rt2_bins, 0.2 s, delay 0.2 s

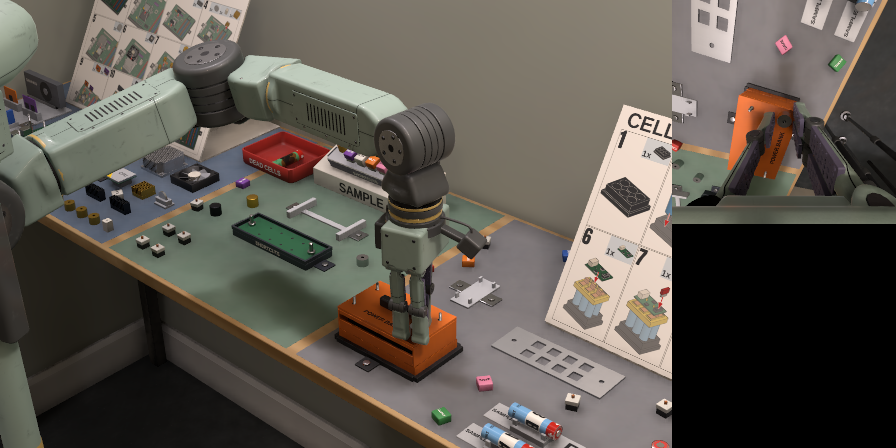R 408 -517 74, 0 0 -100, -100 4 0, 23. Base. Camera -648 -953 856, 78 40 -49, 43 -90 -5

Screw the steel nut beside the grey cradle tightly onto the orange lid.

0 128 128 127 128 128 220 206 128 128 128
